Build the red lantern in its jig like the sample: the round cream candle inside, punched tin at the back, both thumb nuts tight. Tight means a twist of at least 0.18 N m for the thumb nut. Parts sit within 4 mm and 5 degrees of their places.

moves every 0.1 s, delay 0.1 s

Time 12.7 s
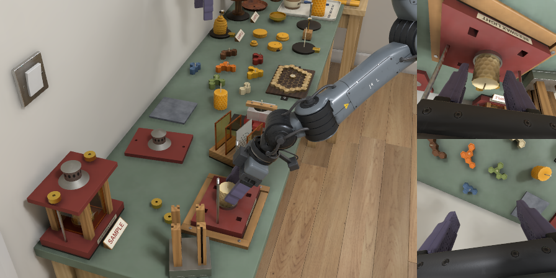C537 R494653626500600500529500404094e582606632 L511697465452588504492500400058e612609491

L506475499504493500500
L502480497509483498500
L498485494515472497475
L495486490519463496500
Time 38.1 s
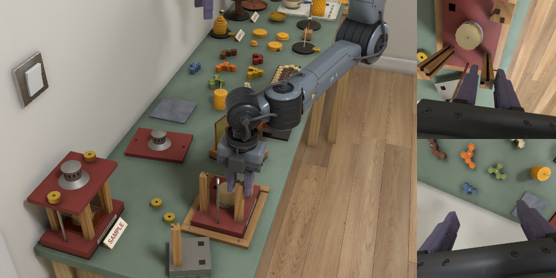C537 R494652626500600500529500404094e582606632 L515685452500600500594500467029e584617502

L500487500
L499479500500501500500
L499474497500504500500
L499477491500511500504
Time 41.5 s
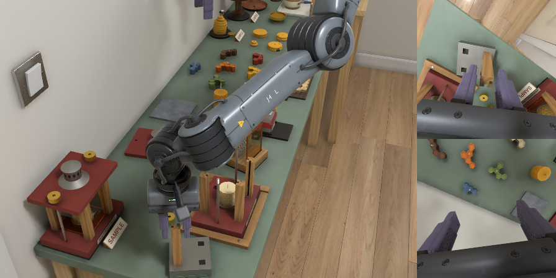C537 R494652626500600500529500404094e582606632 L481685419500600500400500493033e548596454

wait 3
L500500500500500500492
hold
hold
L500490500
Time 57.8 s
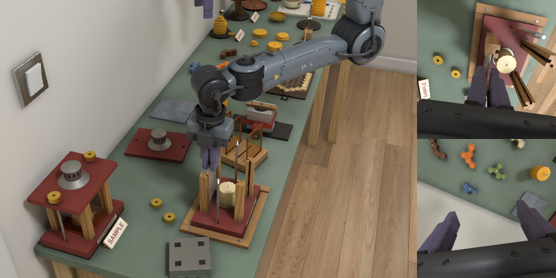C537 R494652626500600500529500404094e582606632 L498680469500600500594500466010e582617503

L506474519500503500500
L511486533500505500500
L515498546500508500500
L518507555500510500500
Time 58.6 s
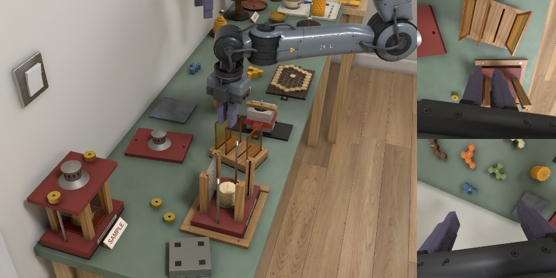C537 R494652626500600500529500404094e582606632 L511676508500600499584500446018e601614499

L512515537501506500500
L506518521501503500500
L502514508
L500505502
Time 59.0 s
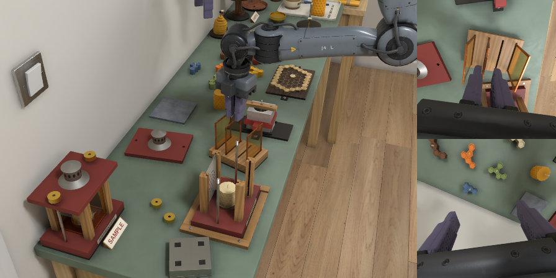C537 R494652626500600500529500404094e582606632 L515682519500600499581500441018e601614495

hold
L500500500
hold
L499503499
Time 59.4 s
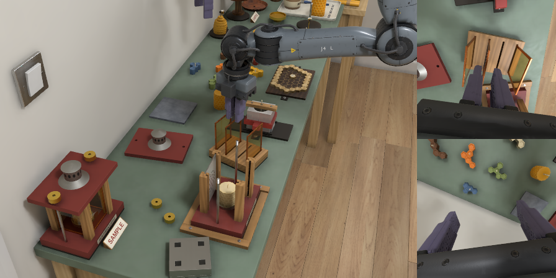C537 R494652626500600500529500404094e582606632 L515683520500600500581500441018e601614495

L499506500
L499510500
L500513500
L500514500
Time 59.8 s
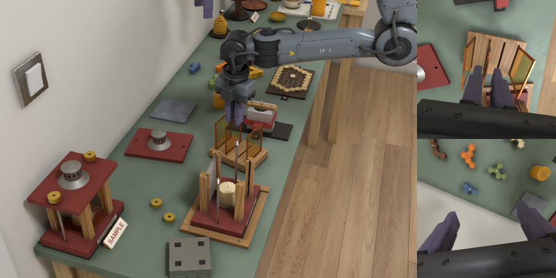C537 R494652626500600500529500404094e582606632 L515687519500600500581500441018e600614495

L500512500500501500482
L500508500
L500504500
L500502500
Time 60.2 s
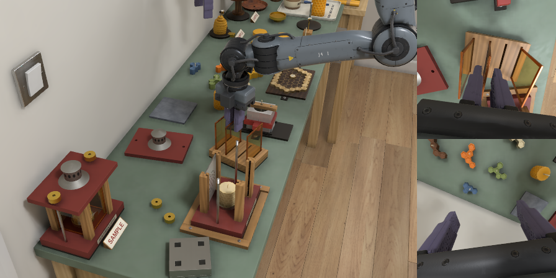C537 R494652626500600500529500404094e582606632 L515691519500600500580500440010e599614496

hold
hold
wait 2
L500491500
L500480500
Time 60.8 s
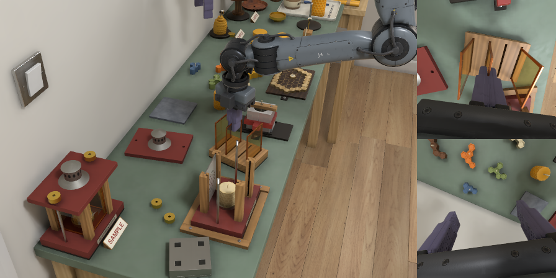C537 R494652626500600500529500404094e582606632 L515691519500600500580500440002e599614496

L501467499500499500500
L502457496
L505453490500499500500
L509455483500498499500e515495510
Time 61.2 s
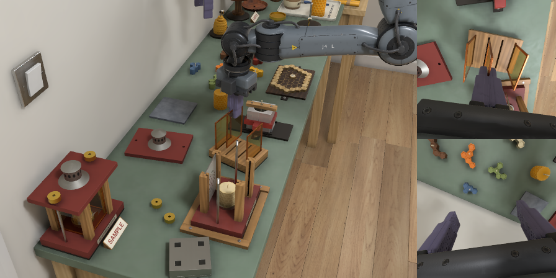C537 R494652626500600500529500404094e582606632 L515677519499600500581500441002e603613495

L515460471500495499500
L519467459500493500500
L520470452499493500500
L517471451499493500500
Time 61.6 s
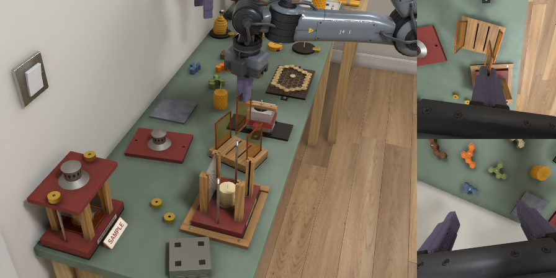C537 R494652626500600500529500404094e582606632 L522658504500600501585501448002e614609505

L512470449499493500500
L506471448499492499500
L497479448499492499500
L489490449500493500500
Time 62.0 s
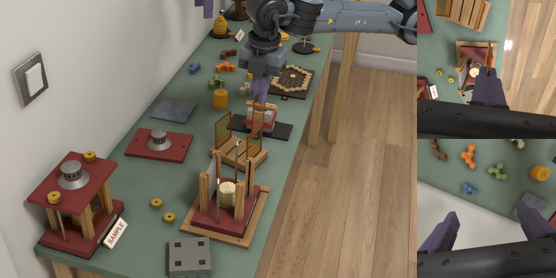C537 R494652626500600500529500404094e582606632 L527646484500600500590500456002e611610512

L483508454500494500500
L480523462499495500500
L485527475499497500500
L492523488
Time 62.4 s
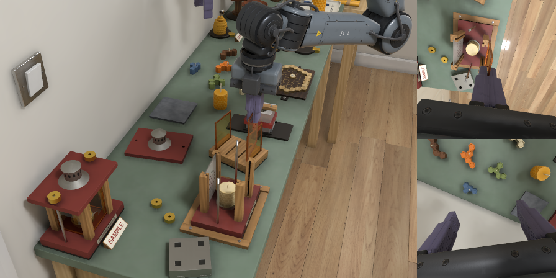C537 R494652626500600500529500404094e582606632 L521648464500600500594500465002e597615509

L497514496500499500500
hold
L499501500
hold
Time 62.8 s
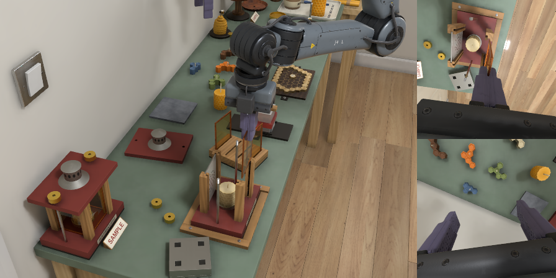C537 R494652626500600500529500404094e582606632 L519655461500600500594500467002e594615509

hold
L499502500
L499504500
L500504500
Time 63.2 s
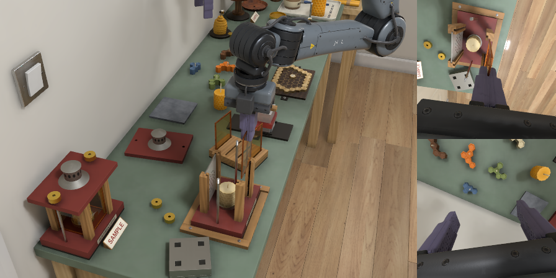C537 R494652626500600500529500404094e582606632 L518656461500600500594500467002e594615509

L500504500
L500504500
L500504500
L500505500
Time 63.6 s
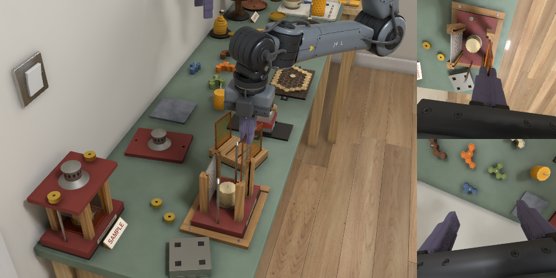C537 R494652626500600500529500404094e582606632 L518657461500600500594500467002e594615509

L500504500
L500502500
hold
hold
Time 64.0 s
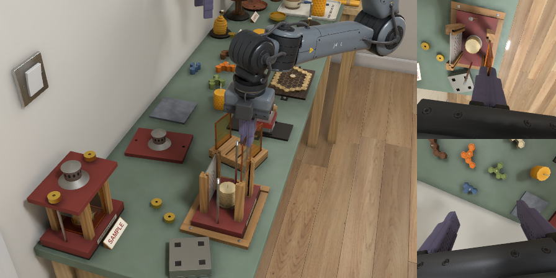C537 R494652626500600500529500404094e582606632 L518659461500600500594500467002e594615509

L500507500
L500516500
L500523500
L500527500
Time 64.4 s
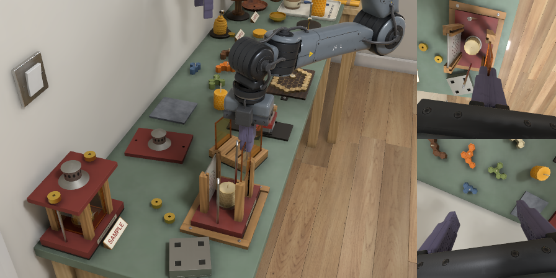C537 R494652626500600500529500404094e582606632 L518664461500600500594500467002e594615510

L500529500
L500528500
L500526500
L500524500
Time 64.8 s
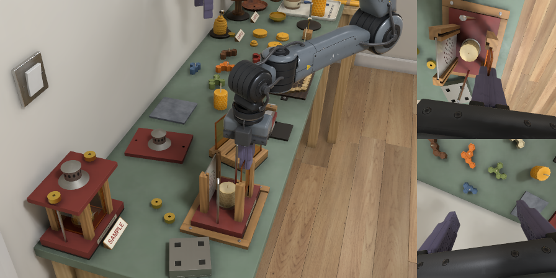C537 R494652626500600500529500404094e582606632 L518678461500600500594500467002e593615512

L500519500
L500514500
L500511500
L500508500
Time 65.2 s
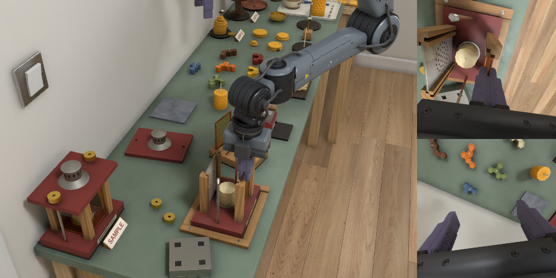C537 R494652626500600500529500404094e582606632 L518685461500600500594500467002e592615512

L500504500
hold
hold
R500498500 L500500500
hold
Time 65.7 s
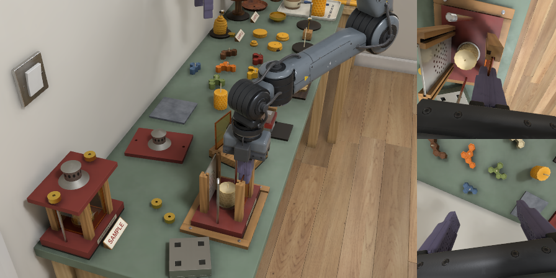C537 R494651626500600500529500404094e582606632 L518686461500600500594500467002e592615512

hold
hold
L500500500500500500510
L500500500500500500508
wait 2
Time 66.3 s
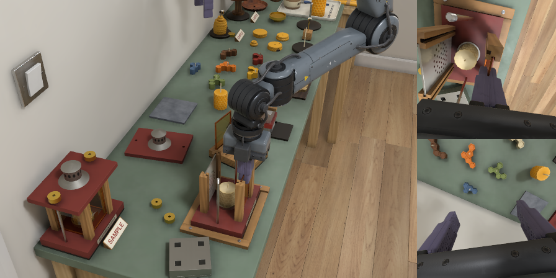C537 R494651626500600500529500404094e582606632 L518686461500600500594500467003e592615512

hold
hold
hold
hold
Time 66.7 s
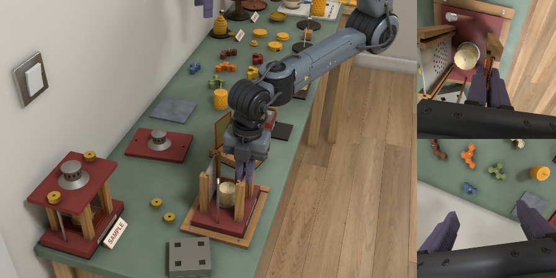C537 R494651626500600500529500404094e582606632 L518686461500600500594500467010e592615512

hold
hold
L500496500
L500487500
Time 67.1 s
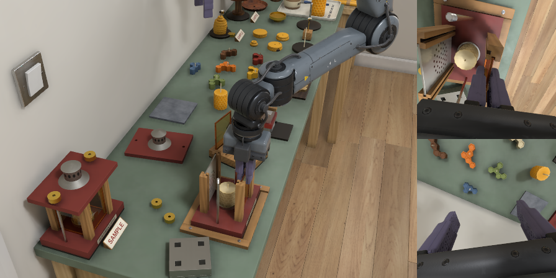C537 R494651626500600500529500404094e582606632 L518686461500600500594500467010e592615512

L501477502
L501467505500501500500
L504463513500503500508
L509468527500505500500
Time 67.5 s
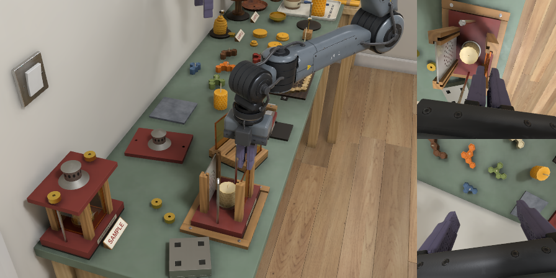C537 R494651626500600500529500404094e582606632 L519674463500600500594500465010e594615512

L514479540500507500500
L518495549500509500500
L519508554500510500500
L516513558501511500500
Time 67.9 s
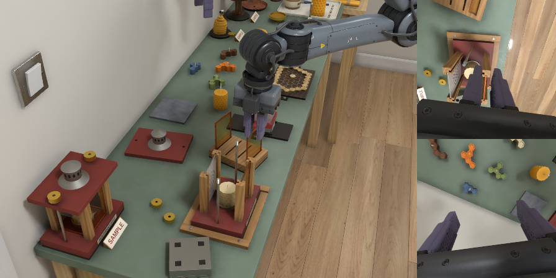C537 R494651626500600500529500404094e582606632 L526668485500600499588500453018e613609510

L510516557501510500500
L503523551501509500500
L499527540500507500500
L497526524500504500500
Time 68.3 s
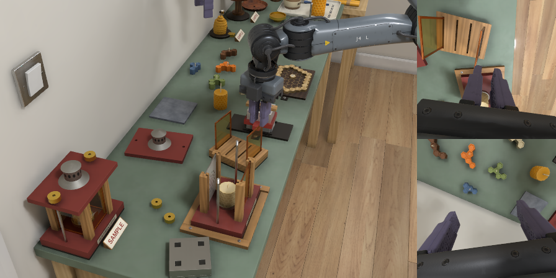C537 R494651626500600500529500404094e582606632 L529676505500600500582500442018e619607500

L497520510
L498510504
L499503501
hold
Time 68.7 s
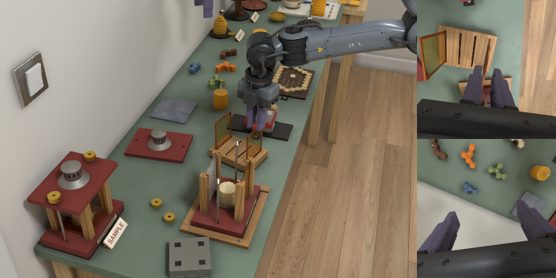C537 R494651626500600500529500404094e582606632 L528683510500600499580500441018e616608496

hold
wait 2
L500500499
hold
hold
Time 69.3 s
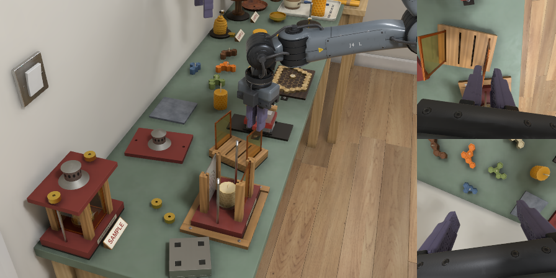C537 R494651626500600500529500404094e582606632 L528683509500600500580500441018e616608497

L500504500
L500508500
L500511500
L500513500
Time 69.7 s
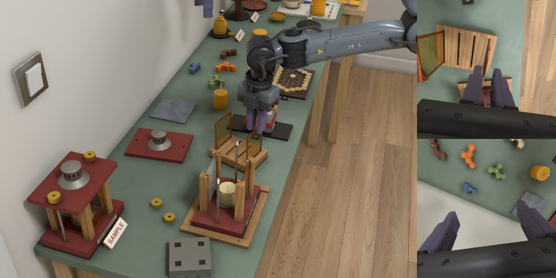C537 R494651626500600500529500404094e582606632 L528686509500600500580500441018e615608498

L500513500
L500512500501500500482
L500508499
L500504500500500500500
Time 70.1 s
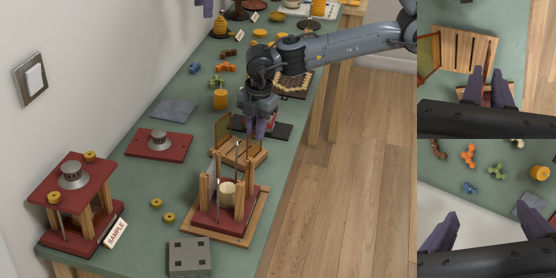C537 R494651626500600500529500404094e582606632 L528691509500600501580500441012e614609501

hold
hold
hold
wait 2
L500491500
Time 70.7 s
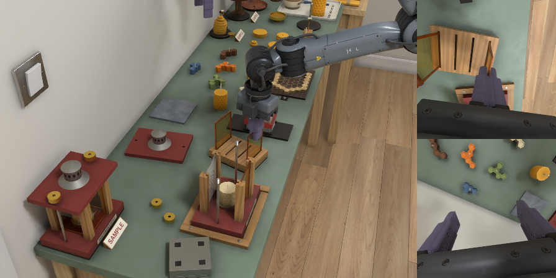C537 R494651626500600500529500404094e582606632 L528691509500600500580500441002e614609500

L500481500
L500474498500499500500
L498470496500496500500
L496469486500487500500
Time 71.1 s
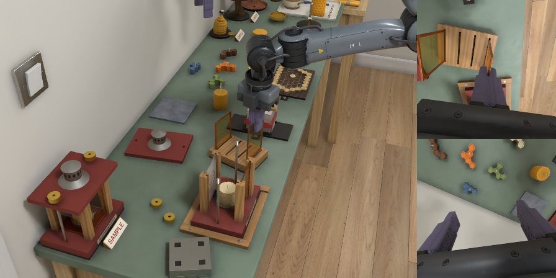C537 R494651626500600500529500404094e582606632 L528682509500600500581500442002e616608498

L495468475500478500500
L496464467500470500500
L497461461500466500500
L498464460500467500500
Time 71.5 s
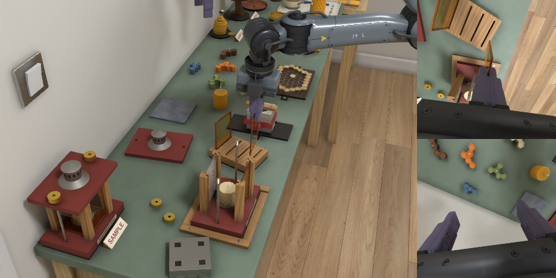C537 R494651626500600500529500404094e582606632 L526667497499600501597501475002e617608501

L499469463499469499500
L499480462499469499500e489505497
L498490459500467500500e485507503
L494495461500464500500e480508497
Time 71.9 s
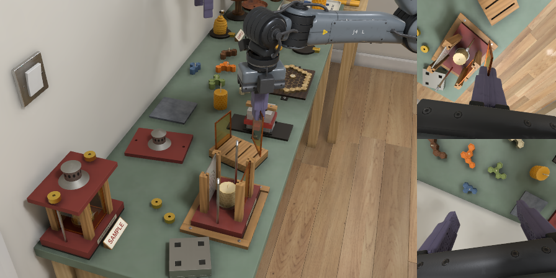C537 R494651626500600500529500404094e582606632 L526655479500600500597500524002e613609501

L489496460499463500500e476509486
L482495462499464500500
L475495467500464500500
L466496474500466500500
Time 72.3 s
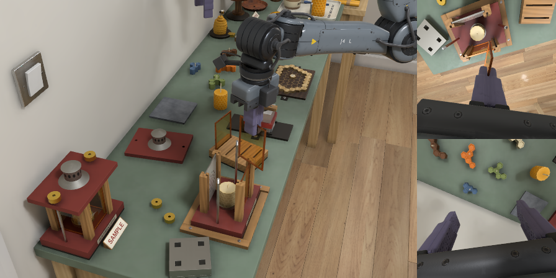C537 R494651626500600500529500404094e582606632 L518653461500600500563500577002e598614494

L462498480500470500500
L470503488500479500500
L483508494500489500500
L493507499500495500500
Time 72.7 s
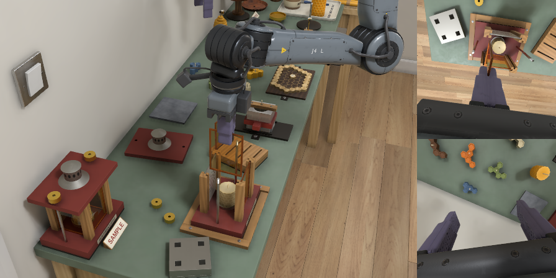C537 R494651626500600500529500404094e582606632 L505654455500600500535500594002e585616487

hold
hold
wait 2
L500501500
L500502500
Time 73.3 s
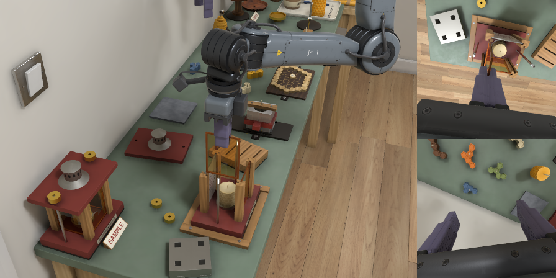C537 R494651626500600500529500404094e582606632 L505655455500600500533500594002e584616488

L500504500
L500505500499500501500
L500504500
L500504500
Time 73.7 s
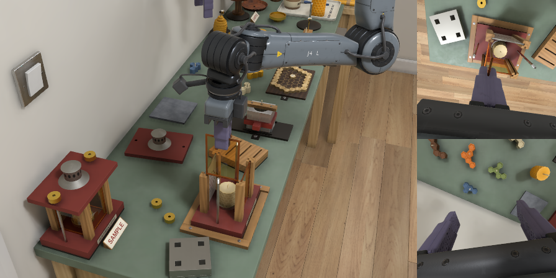C537 R494651626500600500529500404094e582606632 L505656455499600500533500594002e584616489

L500504500
L500504500
L500504500
hold
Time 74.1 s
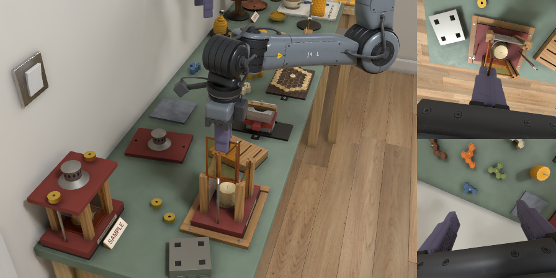C537 R494651626500600500529500404094e582606632 L505659455499600500533501594002e584616490

L500501500
hold
hold
L500507500
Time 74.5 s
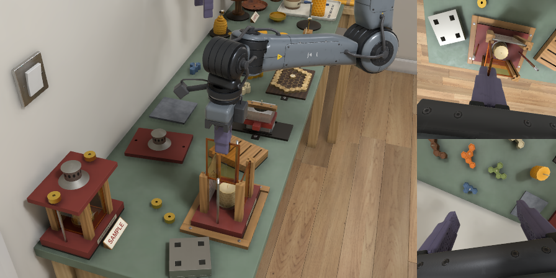C537 R494651626500600500529500404094e582606632 L505659455499600500533501594002e584616490

L500516500
L500523501
L500527500
L500528500
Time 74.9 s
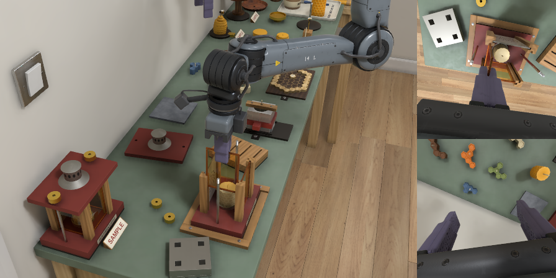C537 R494651626500600500529500404094e582606632 L505669455499600500533501594002e582617496

L500528500
L500527500
L500524500
L500519500
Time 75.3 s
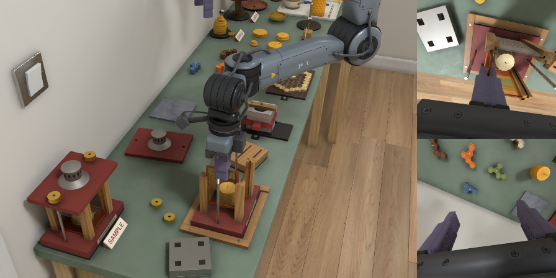C537 R494651626500600500529500404094e582606632 L505681455499600500533501594002e578617503

L500514500
L500511500
L500508500
L500504501
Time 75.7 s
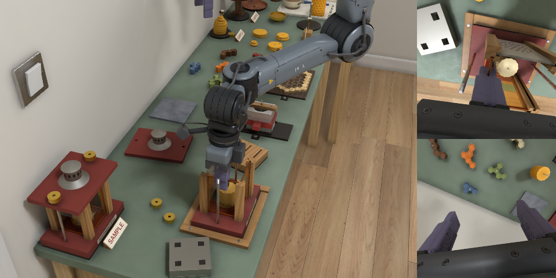C537 R494651626500600500529500404094e582606632 L505686455499600500533501594002e576617506

hold
hold
hold
R500499500 L500500500
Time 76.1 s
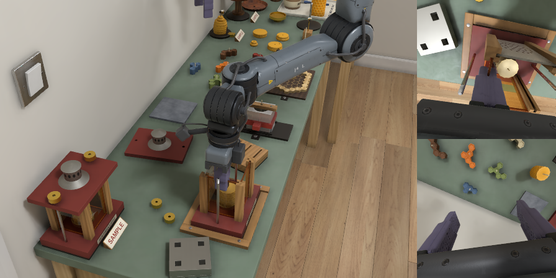C537 R494651626500600500529500404094e582606632 L505686455499600499534501594002e576617506

hold
R500499501
hold
R500500500
